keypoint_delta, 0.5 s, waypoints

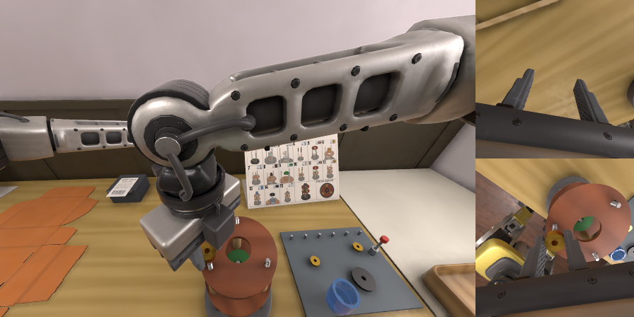R -48 256 129, 0 100 0, 61 0 79, 26. L -219 389 409, 0 100 0, 74 0 -67, 58. Base. Camera 550, 0 54 84, 100 0 0

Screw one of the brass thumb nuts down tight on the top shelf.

R500526500505500506496500494 B500500500
